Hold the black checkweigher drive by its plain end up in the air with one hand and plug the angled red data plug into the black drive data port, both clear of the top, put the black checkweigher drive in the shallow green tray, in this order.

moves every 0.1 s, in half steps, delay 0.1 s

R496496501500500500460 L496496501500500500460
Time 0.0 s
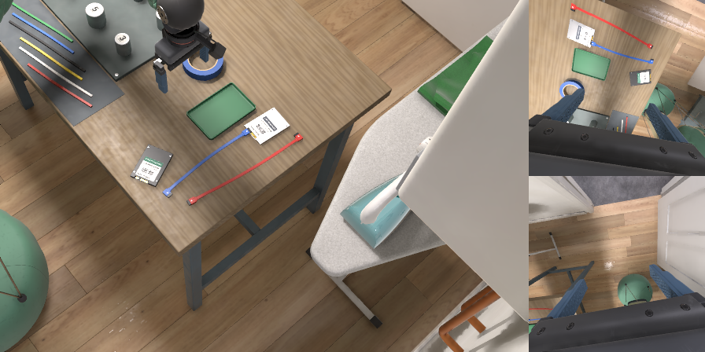C563 R455786276500600500431500428110e330749258 L476788455500600500431500428110e392746550

R497498505500500500460 L504502501500496500460
R499498510502500500460 L516510502500488500460
R505502519504498497460 L538528500500476500460
R508504529506498497460 L561544501500464500460
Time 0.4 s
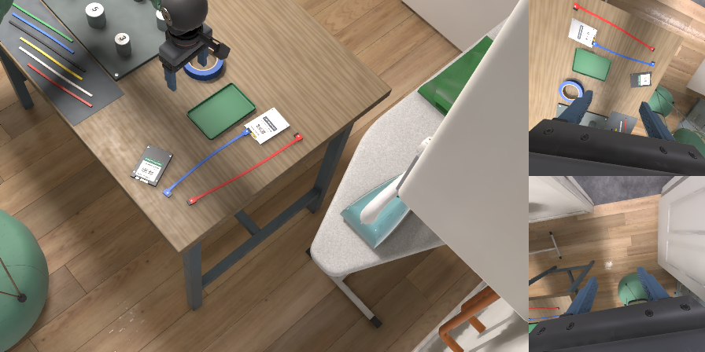C563 R455786277500600501431501428062e330749258 L479790455500600500435500424071e393745549

R512506543508498497473 L577556503500454500471
R516508554509498495500 L587564503500446498500
R520510564509496495500 L589566503500444498500
R520510564511496494500 L587564503500446498500e569510459
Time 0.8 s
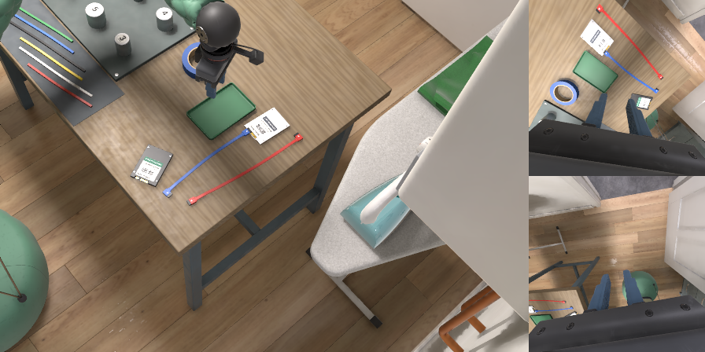C563 R459788287503600506432506427024e333751259 L495803455499600500464500407035e402745544

R520510566513496494500 L587564503500446498500
R518510568513496492500e535522517 L589564503500444498500
R520510570515494492500e535524517 L589564503500444498500
R520510570519494491500e534532513 L592566505500444498500
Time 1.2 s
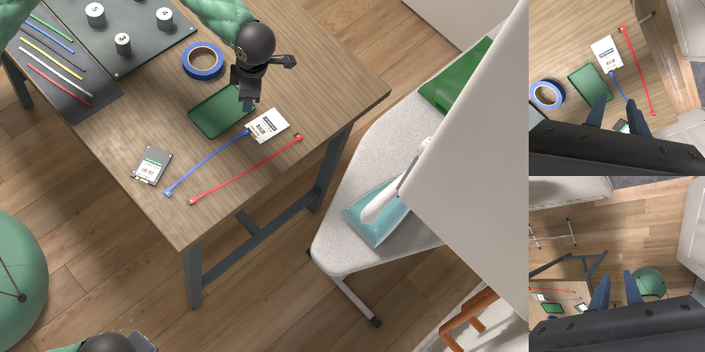C563 R463791301507599515435515426024e337754260 L514817456499600500503500400035e414747537

R522512569523492491500e534542509 L592566505502444498500
R522510569525492488500 L591566503502444498500
R520508570526490486500 L583564502500448498500e576558456
R520506570528490486500 L575564503500454498500e571568463
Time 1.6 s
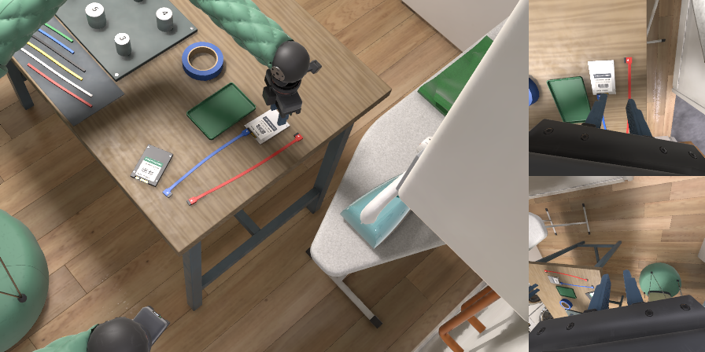C563 R469794315512594531441532426024e341760261 L534831457499600501541501409035e428753528

R520506570528490486500 L557566504500464498500e560570471
R518506570529490488500 L537570503499476496500e547554475
R515506558525492488500 L516564502499488496500
R512504551523494489500 L502552500
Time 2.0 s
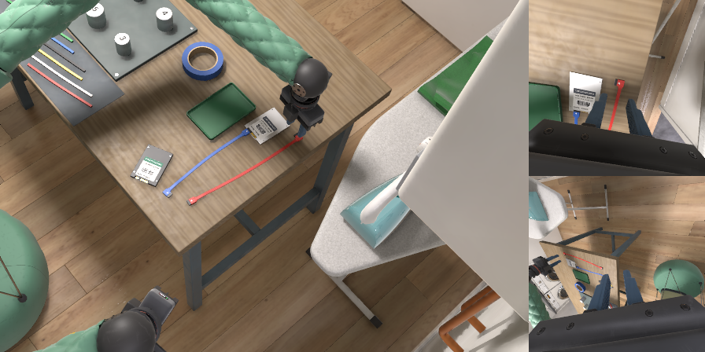C563 R474796330517585549450551430024e345770260 L545846457499600500561500421035e438764523

R509500535517496491500 L496534501
R506498523511496494500 L496516501
R502498514 L496502501
hold
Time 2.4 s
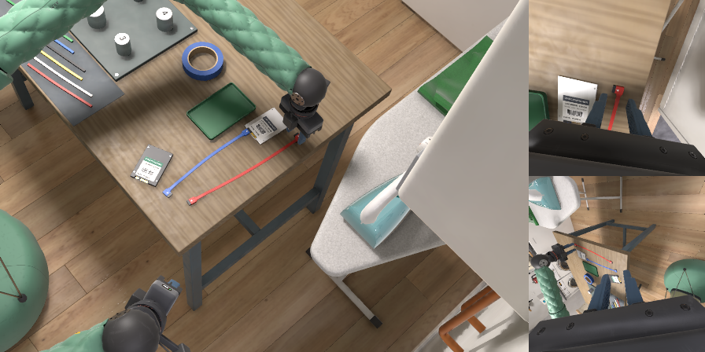C563 R476797336520579558455560434024e348777260 L546854457500600500561500421035e440768523

hold
R496496499
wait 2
R496496501
R494494501
hold
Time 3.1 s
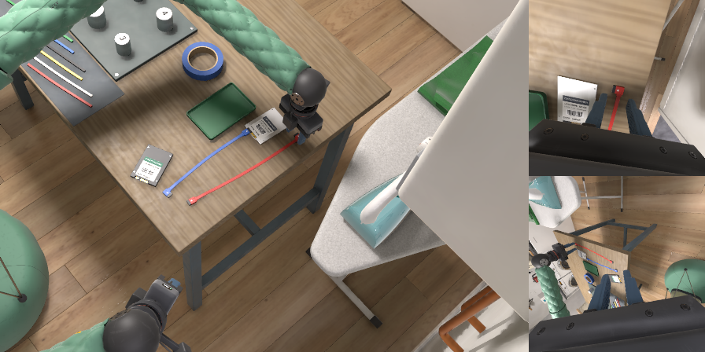C563 R476797336520579558455560434024e348778260 L545854457500600500561500421035e440768523

hold
hold
L496500501
R496496501 L494504501
L494510501
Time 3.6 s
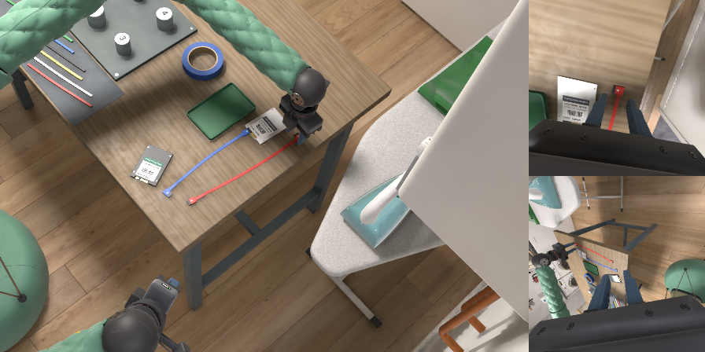C563 R476797336520579558455560434024e348778260 L545854457500600500561500421035e440768523

L494512501500500502500
L494514503
L494512503
L496508501
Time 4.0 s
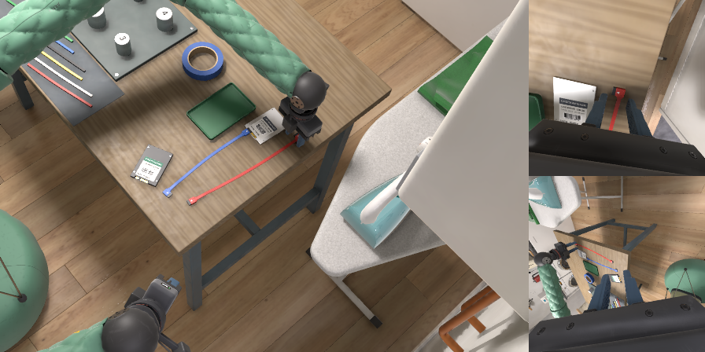C563 R476796336520579558455560434024e348778260 L545857457499600500561501421035e441770523

L496502501
hold
hold
hold
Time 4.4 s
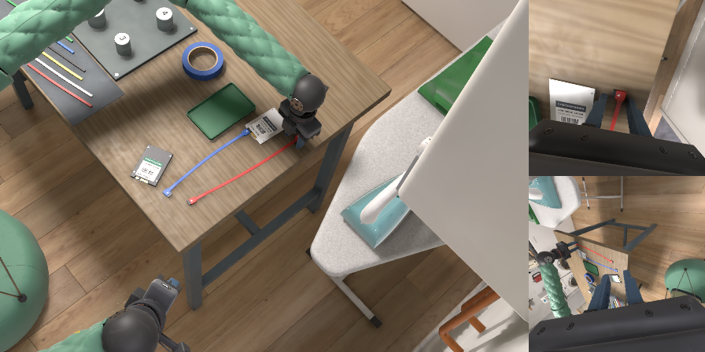C563 R476796336520579558455560434024e348778260 L545859457499600500561501421035e441771523

L496494501500500498465
hold
hold
hold
hold
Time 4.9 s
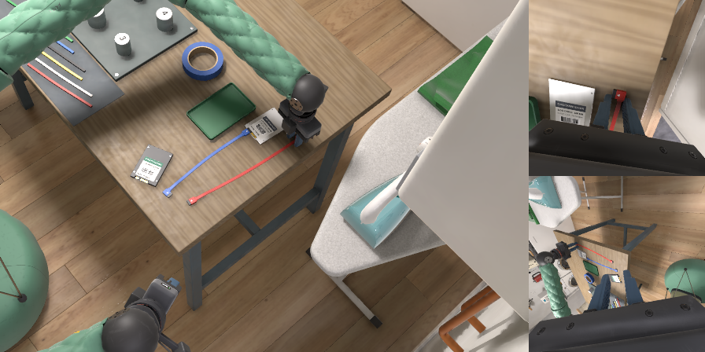C563 R476796336520579558455560434024e348778260 L545859457500600500561500421020e441771523

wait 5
L492492503
L490490503
hold
hold
hold
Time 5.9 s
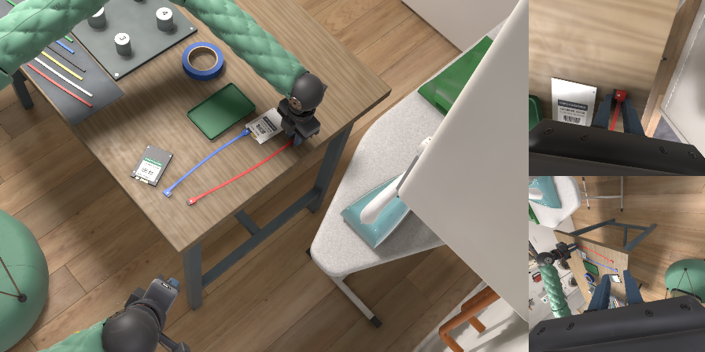C563 R476796337520579558455560434024e348778260 L545858457500600500561500421020e440770524

R499498508504498497500 L496486501
R503500522510496497500 L496474501
R510504543517494493500 L494454499500502500500e506484485
R517504560523492489500 L491440497e504480485
R523508575530490485500 L482424490500508500500e498474488
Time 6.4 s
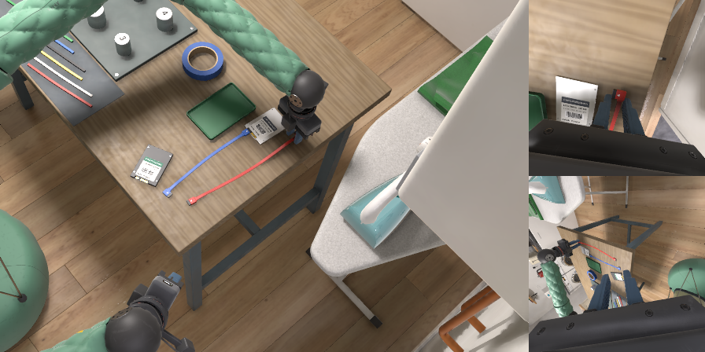C563 R477797341521574564458565437024e350782261 L545854457500600500561500421020e439769524

R527506585536490483500 L471418480500514500500e495472491
R527508589536488483500 L459410470500522500500e491468493
R527508589538488482500 L450406463500526500500
R527508589538488482500 L446406462500528502500
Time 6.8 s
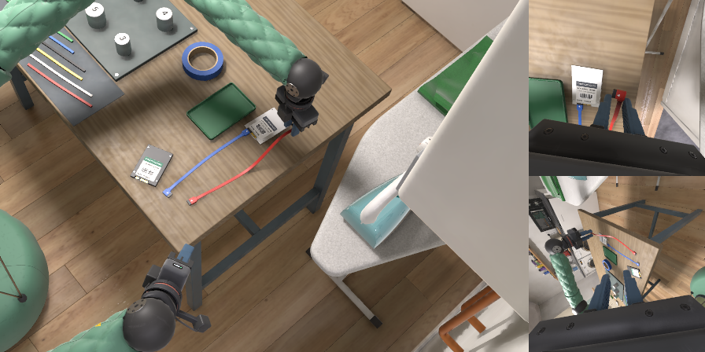C563 R483799358522556580471582451024e357798265 L540839453500600500553500415020e436761525

R525508589538488482500 L443410458500530502500
R526506591538488482500e552600579 L436420451498536500500
R525506589538488482500 L429434446498538500500
R525506585536488483500 L422448441500542500500e497482492
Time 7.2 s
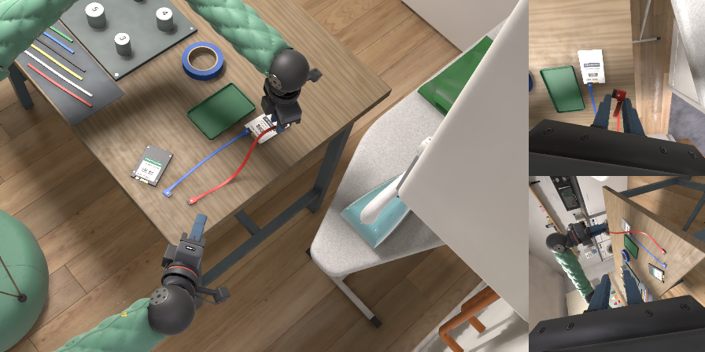C563 R488801374520533592483594470024e366818277 L530823446500600500537500407020e431755526

R522506582534488483500 L418454435500546500500
R517502572526492486500 L415460434500546502500
R514502569521494491500 L415462434500546502500
R509498557511496494500 L415464434498546502500
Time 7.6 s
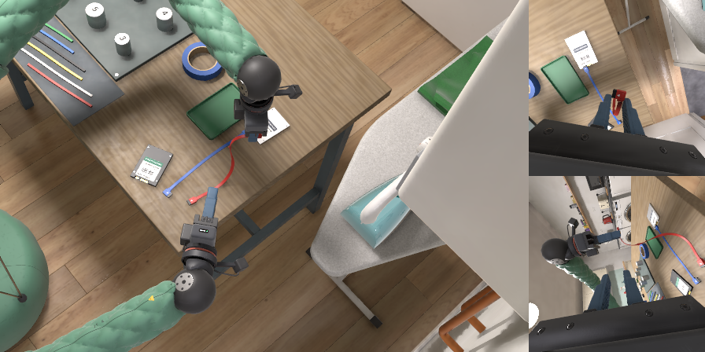C563 R494803393513506599497600494024e373835294 L513812431500600500502500400020e428751527

R505500548506498497500 L418464435498546500500
R501496534 L427468444498540500500
R500496524 L445474458500530500500
R498496514 L466484475500518502500
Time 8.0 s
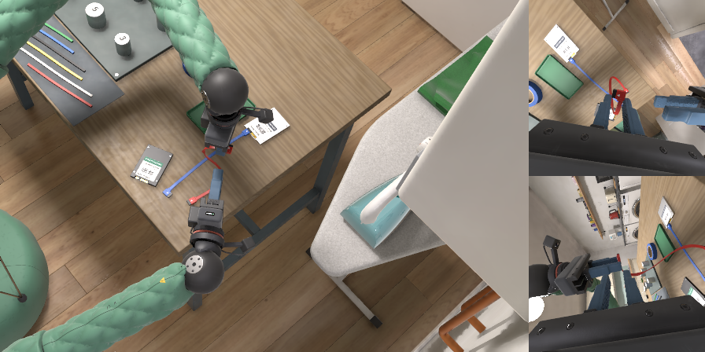C563 R496803403511500599500600500024e377838303 L497805419500600500471500404020e428749525

R499496508 L482490487
R499496504 L493496497498502500500
R496496503
hold
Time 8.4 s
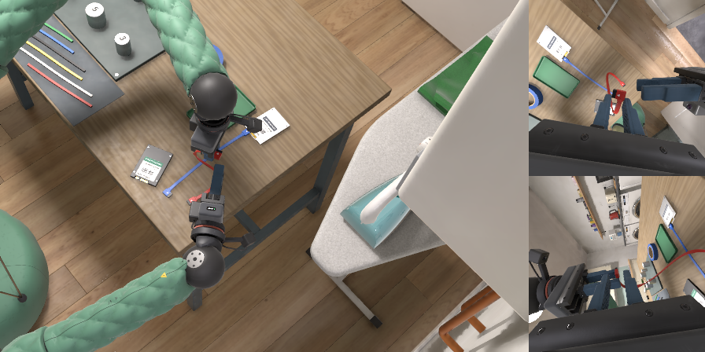C563 R497803405512500599500600500024e378838305 L493804415500600500463500407020e428748524

hold
hold
hold
hold
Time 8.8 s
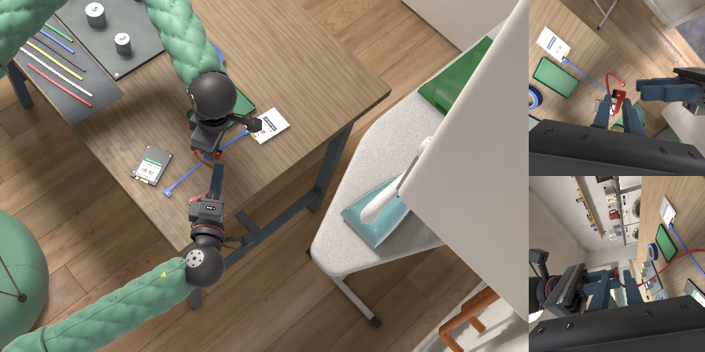C563 R497803405512500599500600500024e377838304 L493804415500600500463500407020e428748525

hold
L498498500
hold
hold
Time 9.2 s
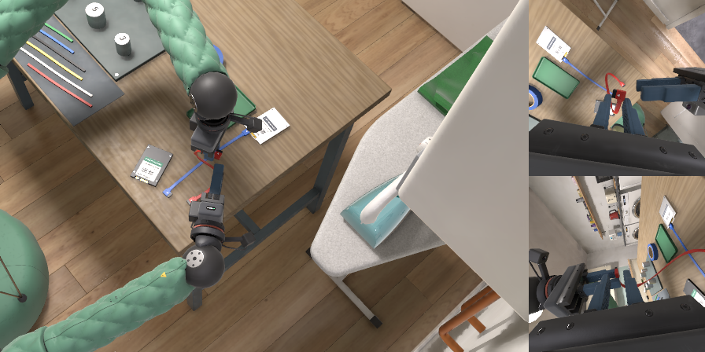C563 R497803405512500599500600500024e377838304 L493804415500600500463500407020e428749525

hold
hold
R496496503
R497496507
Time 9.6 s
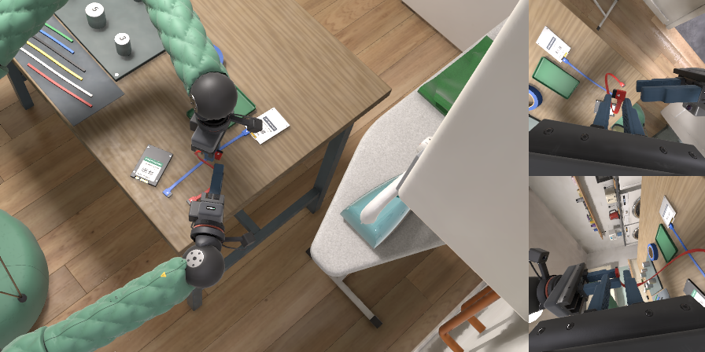C563 R497803405512500599500600500024e377838304 L493804415500600500463500407020e428749525

R498496514
R499496518498500498500
R497494523
R497494523
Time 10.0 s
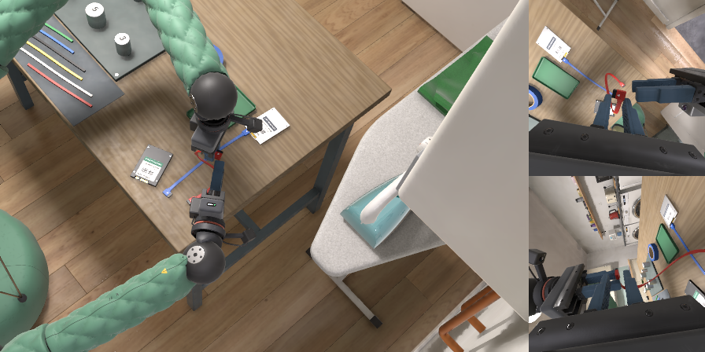C563 R497803408512500599500600500024e378838306 L493804415500600500463500407020e428749525

R499496520
R498496516
R498496512
R497496509
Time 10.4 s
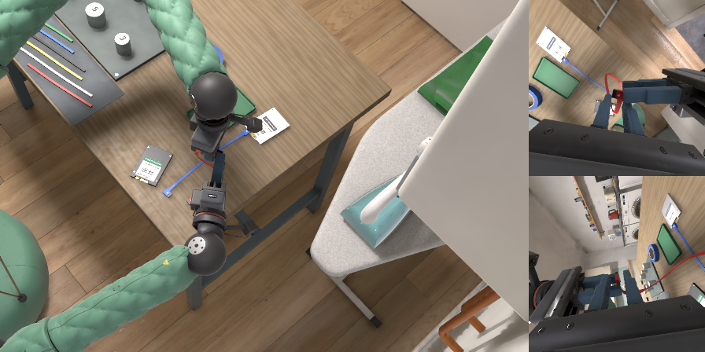C563 R497803412512501599501600499024e379837308 L493804415500600500463500407020e428749525

hold
hold
R496496501500500500476
hold
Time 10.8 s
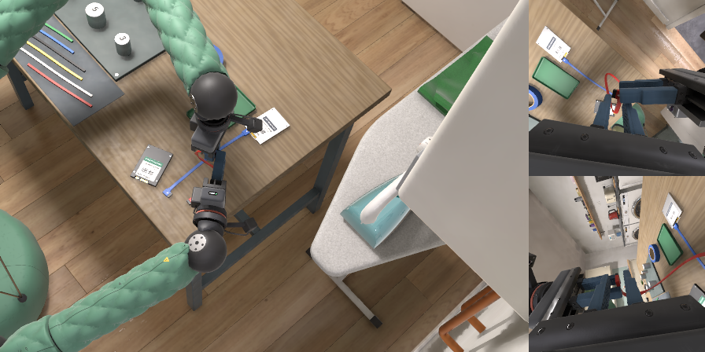C563 R498803413512501599501600499024e379837309 L493804415500600500463500407020e428748524

hold
hold
hold
hold
hold
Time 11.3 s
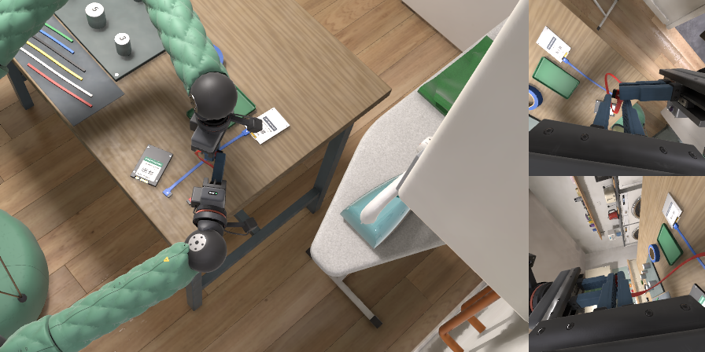C563 R498803413512501599500600499005e379837309 L493804415500600500463500407020e428748525

L496496499500500500515
hold
hold
hold
L498492500
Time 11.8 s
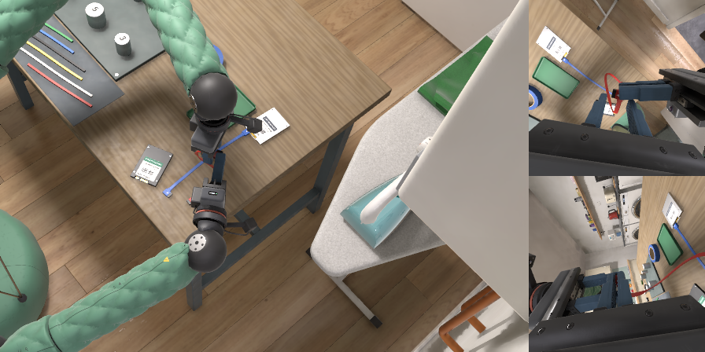C563 R498803413512501599500600499005e379837309 L493804415500600500463500407035e428748524

L498486500
L494476503500498500500
L490466503500496500500
L481468511500486502540e492488499
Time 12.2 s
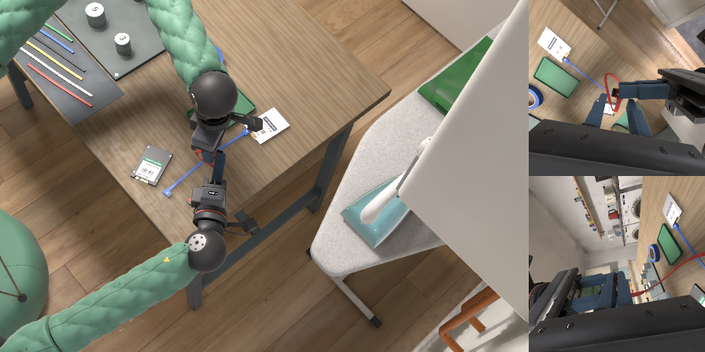C563 R498803413512501599500600499005e379837309 L493802415500600500463500407035e428748524

L469480521499474504540e486496512
L454496531497462507540
L443510539495450509538
L438518544496446511500
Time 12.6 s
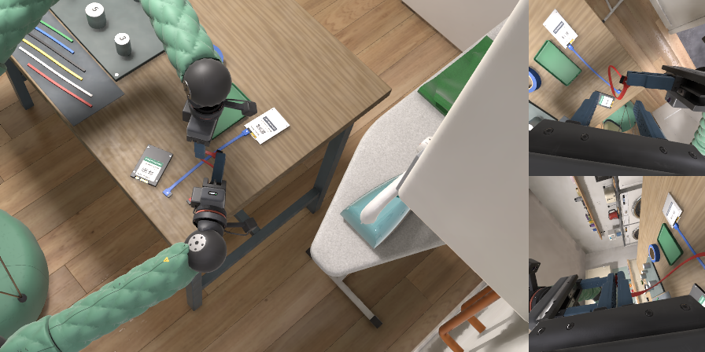C563 R497803413512501599500600499005e380837309 L487798419497600498480498402072e423747529

L435520542498444510500
L437528540498444510500e451498538
L443538537498442510500
L450552534498444510500
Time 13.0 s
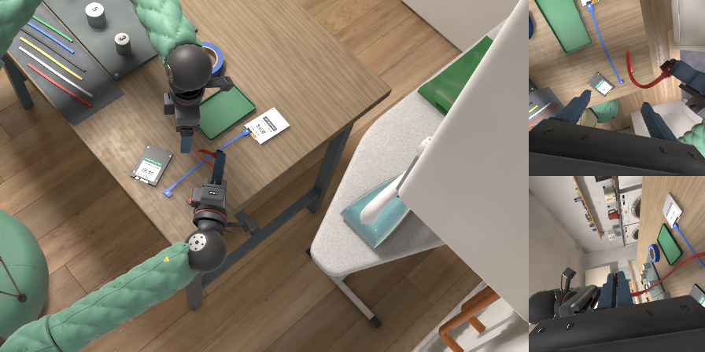C563 R498803413512501599500600499005e379837309 L475804428492599493520495402088e413749539

L458568529498444510500
L463580524495444509500
L465586523495444509500
L465584523497444509500
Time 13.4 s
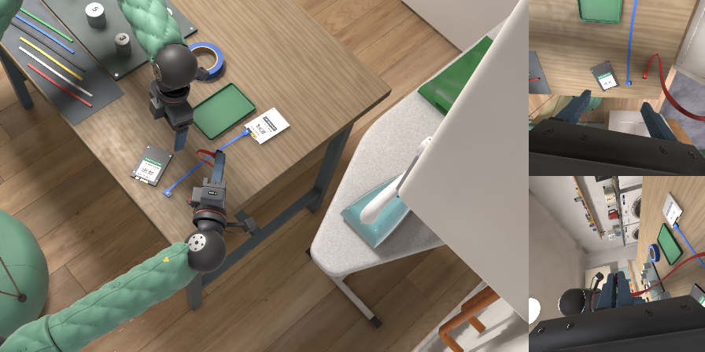C563 R498803413512501599500600499005e380837309 L466818434489598486558495419088e401745545

L463588522498444510500
L467586521497448509500
L472582518497456507500
L478576515497466505500
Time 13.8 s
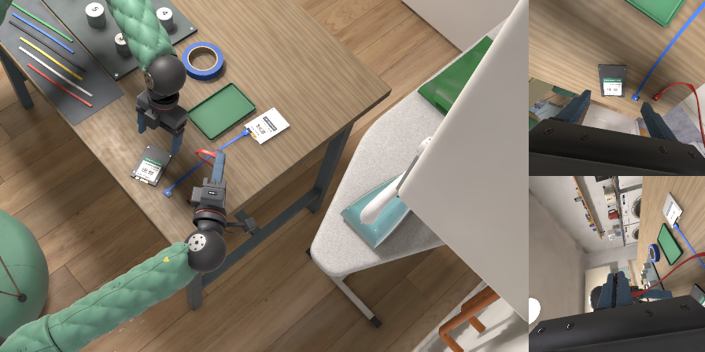C563 R497803413512501599500600499005e380837309 L460836438489597479585499447088e394741546

L487564508498480502500
L492546503
L496526501500498500500
L498510500
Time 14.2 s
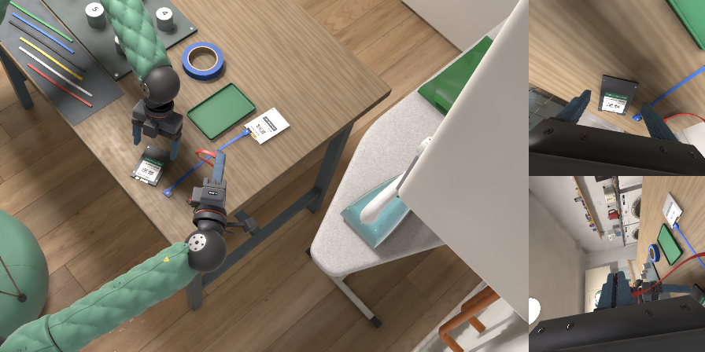C563 R498803413512501599500600499005e380837309 L457851440490597476593500462088e395740544

L498502500
hold
hold
hold
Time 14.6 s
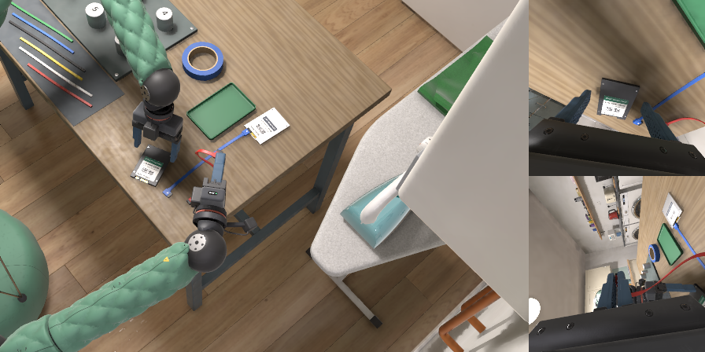C563 R497803413512501599500600499005e380837309 L457853440490597476593500462088e396740544

hold
L498500500
L498506500
L498514500
L498518498
L498518498
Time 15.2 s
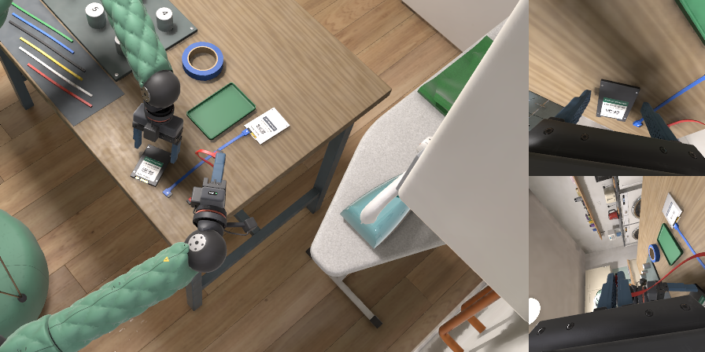C563 R498803413512501599500600499005e380837309 L457854440490597476593500462088e397741544

L498514500
L498510500
L498504500
hold
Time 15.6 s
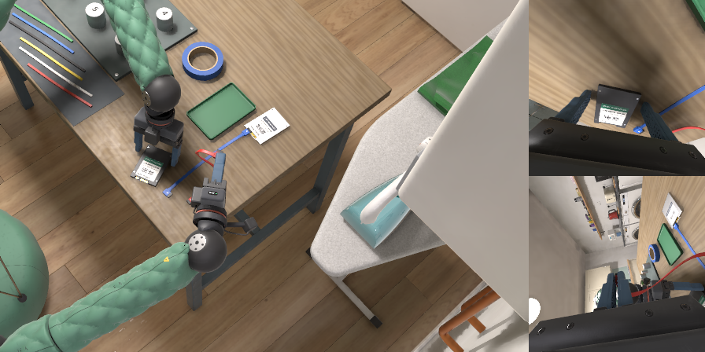C563 R498803413512501599500600499005e380837309 L457858440490597476593500462088e399742544

hold
L498498500500500500460
L498498500500500500460
L498496498500500500460
L496496499500500500460
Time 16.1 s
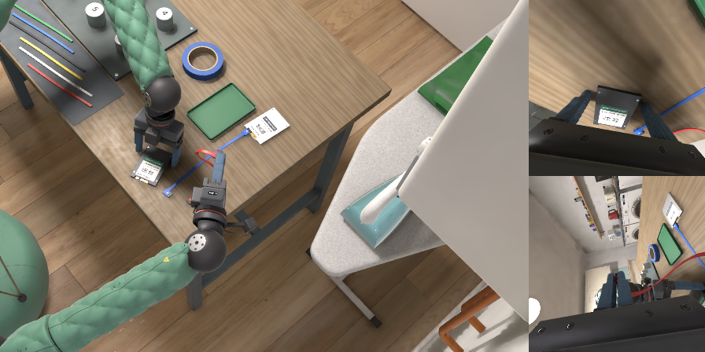C563 R498803413512501599500600499005e380837309 L457859440490597476593500462080e399742544

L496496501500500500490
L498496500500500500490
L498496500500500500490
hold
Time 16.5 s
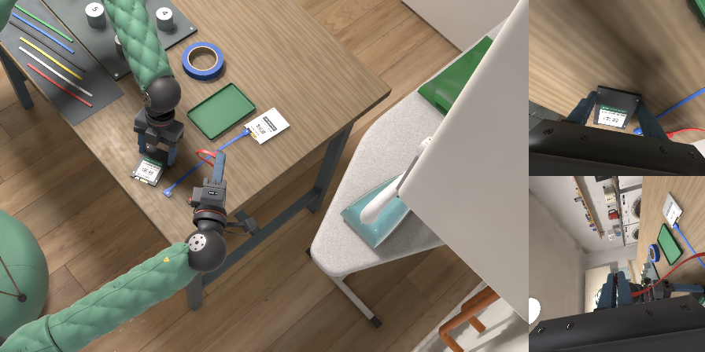C563 R498803413512501599500600499005e380837309 L457859440490597476593500462069e399742544

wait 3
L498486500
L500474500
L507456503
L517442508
